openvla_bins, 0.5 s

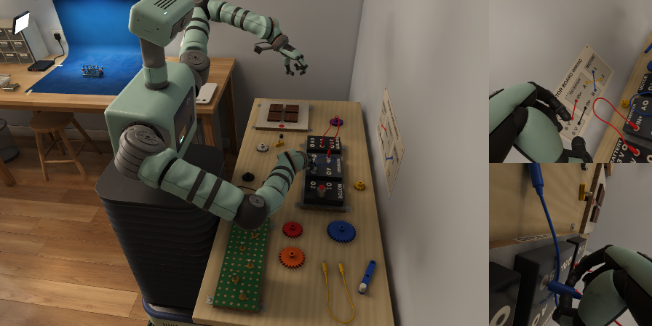R 256 10 1262, 81 34 48, -20 -60 77, 2, tips 15 28 90, 17 47 92, 5 38 52. L 191 -315 1268, 28 84 46, -72 -14 68, 14, tips 14 -21 91, 14 -59 92, 5 -36 63. Base. Camera 907, -6 -76 -64

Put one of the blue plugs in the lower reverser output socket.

128 139 132 128 128 128 0 130 137 121 130 120 121 128 128 128 128 128 128 128 128 128 45 128 128 128 128 128 128 128 128 128 128 128 128
